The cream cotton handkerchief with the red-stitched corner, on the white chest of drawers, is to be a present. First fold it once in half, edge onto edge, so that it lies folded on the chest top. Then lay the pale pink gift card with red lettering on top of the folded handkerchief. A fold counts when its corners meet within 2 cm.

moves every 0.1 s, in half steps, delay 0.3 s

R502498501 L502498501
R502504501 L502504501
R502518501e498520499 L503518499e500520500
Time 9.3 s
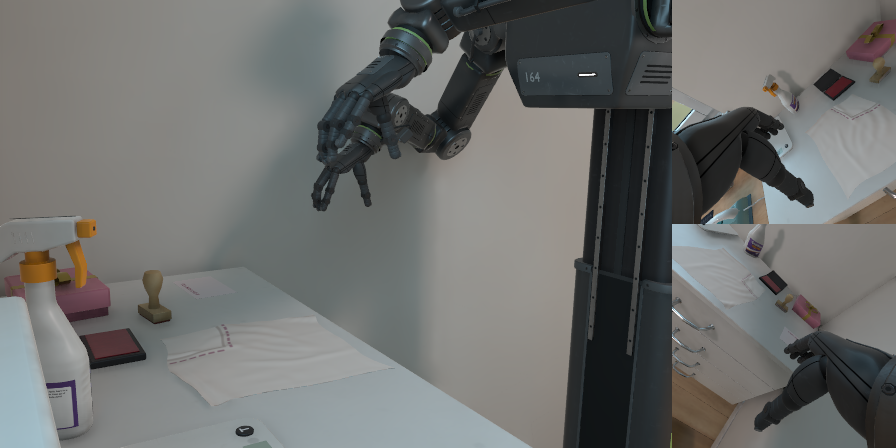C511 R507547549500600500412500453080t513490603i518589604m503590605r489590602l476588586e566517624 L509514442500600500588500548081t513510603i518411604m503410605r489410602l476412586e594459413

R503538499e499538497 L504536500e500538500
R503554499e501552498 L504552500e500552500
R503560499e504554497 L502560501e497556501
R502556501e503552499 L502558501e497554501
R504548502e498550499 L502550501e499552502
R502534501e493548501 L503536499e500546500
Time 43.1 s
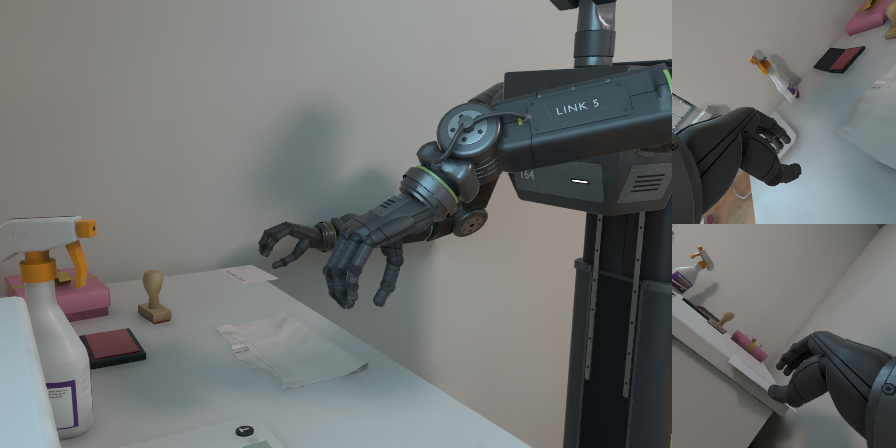C511 R471578563430558459450419471022t513522604i518556606m503557606r489557602l477559591e577563622 L509550414487599496594514530030t513482604i518440606m503439605r489439602l477437592e609494408

R459500475
R466494479
R479494488
hold
hold
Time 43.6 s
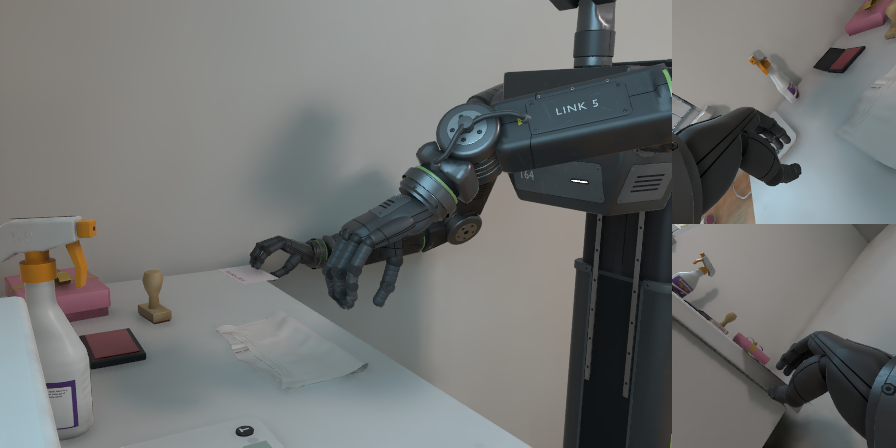C511 R465583559428553455455415472022t513522604i518556606m503557606r489557602l477559591e573566617 L509550414487599496594514530030t513482604i518440606m503439605r489439602l477437592e609494408

hold
R503490499t500502500i500496500m500497500r500498500l500497500
R503482499t500505500i500494500m500494500r500496500l500495500
R503474499i500494500r500496500l500495500
R502472501t500504500i500494499m500494499r500496500l500495500
R502472501t500504500i500494499m500494499r500496500l500495500
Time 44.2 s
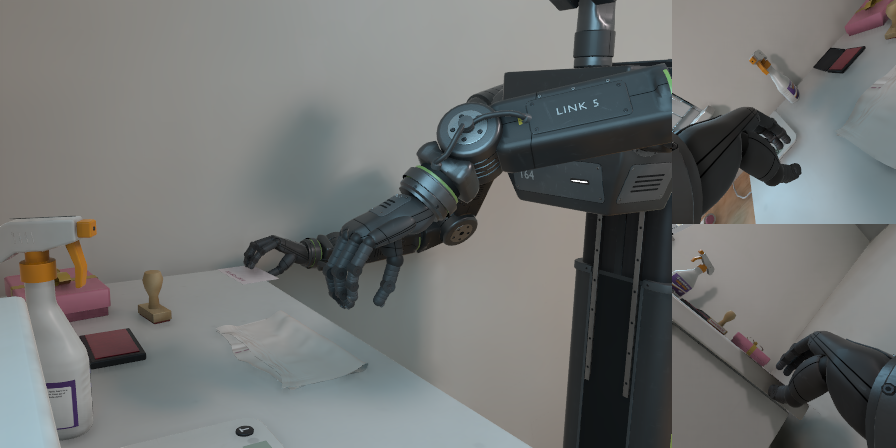C511 R463582558428553455455415472021t513522604i518556606m503556606r489557602l477558592e570566616 L509550414487599496594514530030t513482604i518440606m503439605r489439602l477437592e609494408

R502478501t500504500i500494500m500495500r500496500l500495500
R502484501t500504500m500496500r500496500l500495500
R502488501t500504500i500496500m500495500r500496500l500495500
Rt500504500r500496500l500495500
R502494501t500504500r500495500
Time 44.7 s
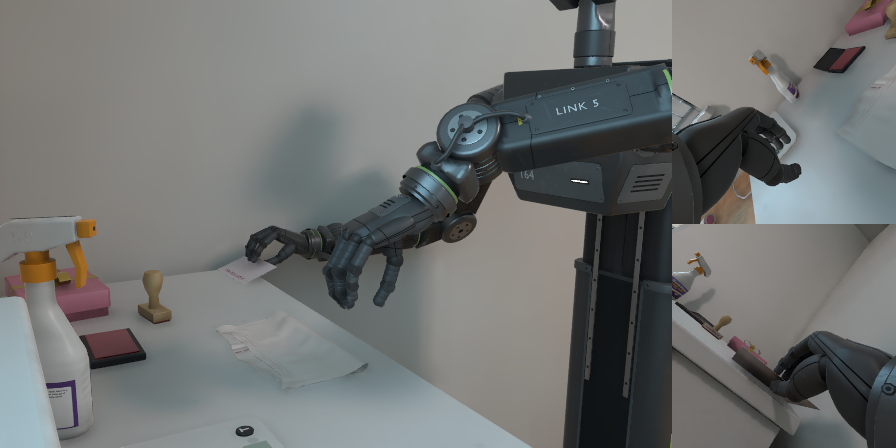C511 R463577558428553455455415472005t513529604i518546605m503547605r489550602l477550592e570565618 L509550414487599496594514530030t513482604i518440606m503439605r489439602l477437592e609494408

Rt500502499m500500499r500493500l501495500
R502496501t500507497i499496498m500499499r500493500
R502494501t501508497i499494498m500498499
R501492498r501499499
R501484498t501508497r501498499l500499500
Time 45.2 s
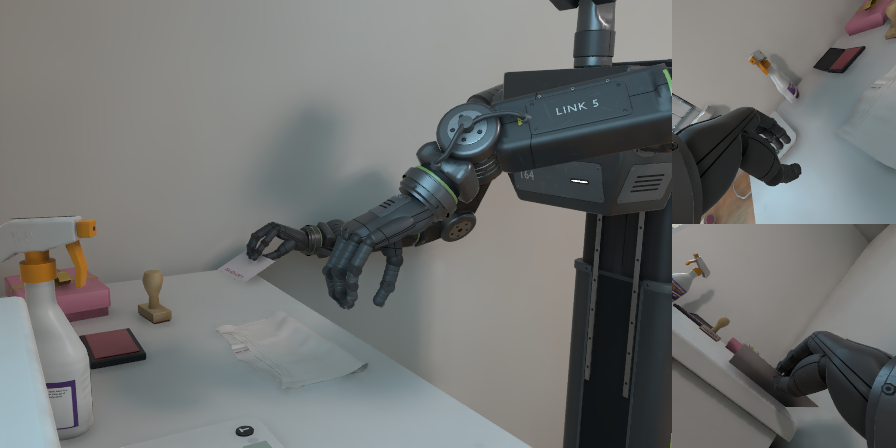C511 R463575558428553455455415472000t513532605i518543606m503543605r489543602l476543592e570565618 L509550414487599496594514530030t513482604i518440606m503439605r489439602l477437592e609494408

R499476497r500499499
R497468496r500499500
R497468496
R497476496
hold
